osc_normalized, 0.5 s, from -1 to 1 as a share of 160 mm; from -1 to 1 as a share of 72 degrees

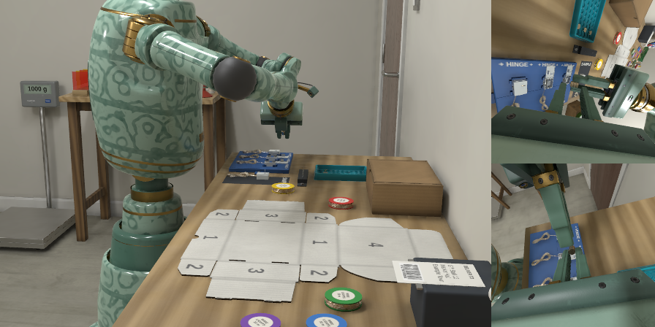R 388 -6 915, 0 70 -71, 100 1 0, 11. L 385 27 936, 1 -71 -71, 0 -71 71, 27. Base. Camera 517 -1730 1252, -13 96 -24, 99 13 0

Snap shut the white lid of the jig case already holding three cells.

[-0.010, -0.001, -0.003, 0.000, 0.000, 0.000, 0.85, 0.002, -0.002, 0.000, 0.000, 0.000, 0.000, 0.51, 0.000, 0.000, 0.000]
